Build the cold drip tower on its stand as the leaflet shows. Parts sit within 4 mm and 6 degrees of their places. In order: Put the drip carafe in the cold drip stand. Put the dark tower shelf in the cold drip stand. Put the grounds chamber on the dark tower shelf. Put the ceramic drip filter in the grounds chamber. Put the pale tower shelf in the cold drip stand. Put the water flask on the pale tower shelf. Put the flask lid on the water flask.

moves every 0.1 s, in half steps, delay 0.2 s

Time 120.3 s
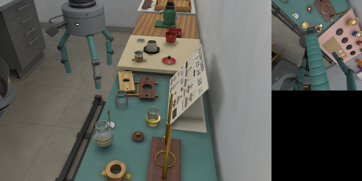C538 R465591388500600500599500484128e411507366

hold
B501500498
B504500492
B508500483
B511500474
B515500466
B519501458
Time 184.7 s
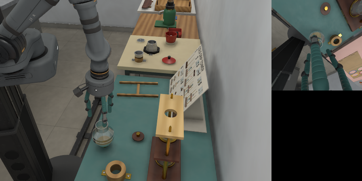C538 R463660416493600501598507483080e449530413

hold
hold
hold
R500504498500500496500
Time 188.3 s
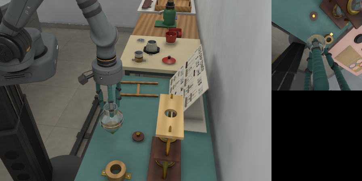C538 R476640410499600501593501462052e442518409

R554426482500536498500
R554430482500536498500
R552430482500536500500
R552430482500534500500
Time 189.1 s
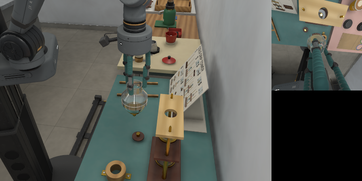C538 R501606401500600502558502419052e444514407

R578438479498532500500
R584450477498528500500
R586478479500520498500
R580504479500512498500e576556495
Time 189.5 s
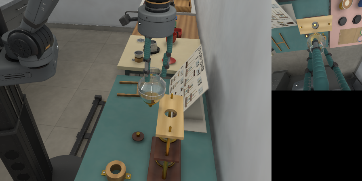C538 R518593397499600503538503408052e458519407

R556520484
R532526492498502498500
R512516496498500498500
hold
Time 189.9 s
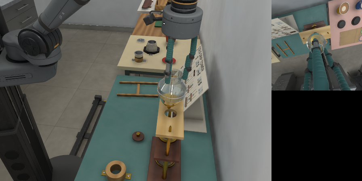C538 R528597394500600503534503406052e471528406

hold
hold
R500506502
R498514502
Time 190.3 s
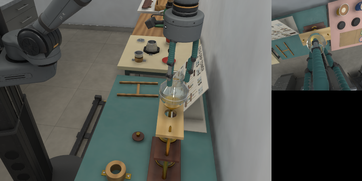C538 R528598394500600502535502406052e471529406

R498520500
R498524500
R500528500
R500530500
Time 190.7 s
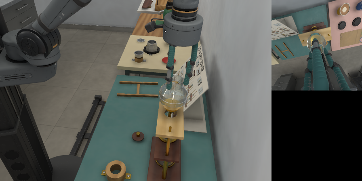C538 R528602394500600502535502406052e470529406

R500526500
R498518500
R498508500
hold
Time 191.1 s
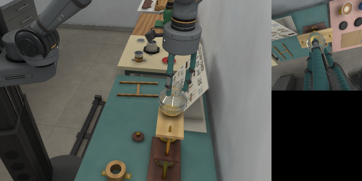C538 R528608394500600502535502406052e471530405

hold
R500506500
R500514500
hold
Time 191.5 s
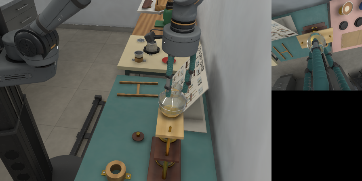C538 R528609394500600502535502406052e470530405

hold
R500504500
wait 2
R500502500
R500500500500500500510
R500500500500500500503
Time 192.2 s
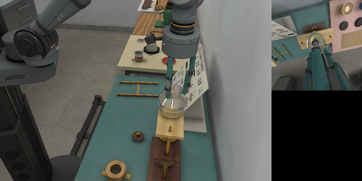C538 R528610394500600502535502406053e471530405

hold
hold
hold
hold
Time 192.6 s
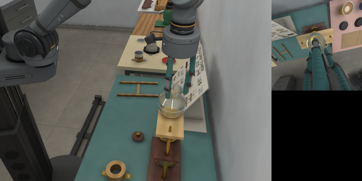C538 R528610394500600502535502406056e470530405

R500500500502500500512
hold
R500500500500500500500
R500500500
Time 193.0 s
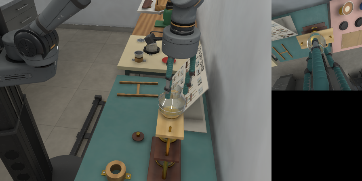C538 R528610394500600503535502406060e470530405

hold
hold
R500478500
R500458500
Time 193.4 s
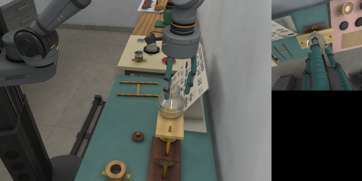C538 R528610394500600502535502406068e470530405

R496448504
R488452514500500500476
R474466538
R458488562500498502500
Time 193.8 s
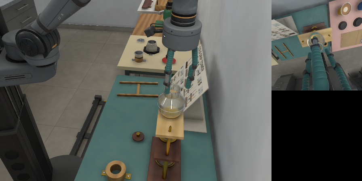C538 R527601395500600502535502406068e469527407

R449522574500496502500e448468524
R445552572500494500500e452478518
R446574564500492500500
R452584556500490500500
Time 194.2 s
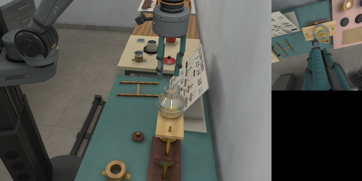C538 R517604410500600502537501407044e459520412

R456590552500490500500
R460594546500490500500
R464598538500490500500
R468602532500490500500
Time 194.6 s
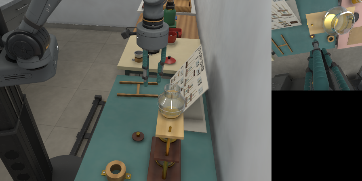C538 R507623421500600501544500410044e456520416

R474606524502490500500
R480608520502488500500e536552512
R486610514500490500500e540560514
R490610510500490498500e542566514
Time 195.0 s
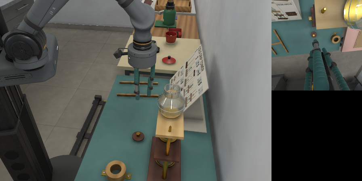C538 R501646427500600501551501414044e462529420

R494610508500490498500e546574514
R496610506500492500500e542578512
R498608502500494500500
R500600502
